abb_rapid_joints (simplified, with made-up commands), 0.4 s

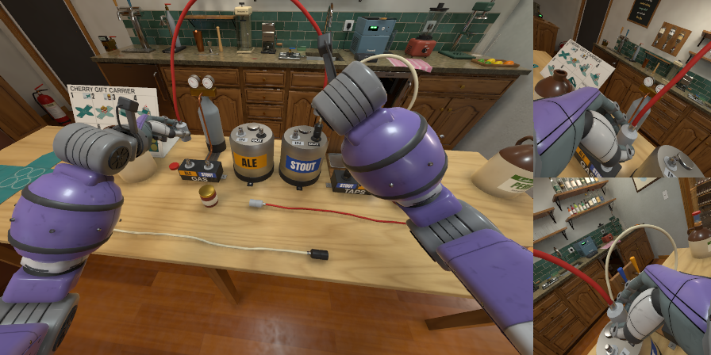R joints 77 25 -40 120 -2 -106 121, 605 -138 358, 79 32 -52, 38 -93 0, 20, tips 15 28 124, 24 62 125, 6 63 125, -10 43 56. L joints 47 34 -6 121 21 -71 90, 594 233 285, 64 -57 -52, -68 -73 -3, 20, tips 16 -28 124, 25 -64 125, 6 -64 125, -10 -43 56. Torso joints 439. Base. Head 0 46. Camera 164 0 544, 70 0 -72, 0 -100 0
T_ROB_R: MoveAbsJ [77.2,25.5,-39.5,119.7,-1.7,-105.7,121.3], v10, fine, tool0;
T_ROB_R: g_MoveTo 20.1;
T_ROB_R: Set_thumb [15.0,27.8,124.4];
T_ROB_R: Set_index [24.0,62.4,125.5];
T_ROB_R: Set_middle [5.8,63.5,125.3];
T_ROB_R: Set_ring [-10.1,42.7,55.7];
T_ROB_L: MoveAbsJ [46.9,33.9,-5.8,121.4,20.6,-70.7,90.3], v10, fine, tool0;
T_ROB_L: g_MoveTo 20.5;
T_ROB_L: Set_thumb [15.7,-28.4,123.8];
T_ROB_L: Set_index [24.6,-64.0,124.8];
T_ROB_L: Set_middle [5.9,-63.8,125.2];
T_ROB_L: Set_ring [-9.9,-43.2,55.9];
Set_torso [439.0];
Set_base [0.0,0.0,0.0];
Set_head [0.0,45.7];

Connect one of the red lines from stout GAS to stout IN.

T_ROB_R: MoveAbsJ [79.5,13.3,-47.9,96.1,-17.4,-105.0,132.4], v300, fine, tool0;
T_ROB_R: g_MoveTo 5.1;
T_ROB_R: Set_thumb [17.7,45.5,119.5];
T_ROB_R: Set_index [22.6,52.3,122.4];
T_ROB_R: Set_middle [5.5,56.7,123.0];
T_ROB_R: Set_ring [-10.0,42.3,55.9];
T_ROB_L: MoveAbsJ [44.0,28.5,-8.2,103.2,11.6,-52.2,88.5], v300, fine, tool0;
T_ROB_L: g_MoveTo 5.6;
T_ROB_L: Set_thumb [16.4,-42.4,119.9];
T_ROB_L: Set_index [23.5,-57.3,122.8];
T_ROB_L: Set_middle [5.7,-57.2,122.7];
T_ROB_L: Set_ring [-9.9,-43.3,55.9];
Set_base [0.1,0.0,0.0];
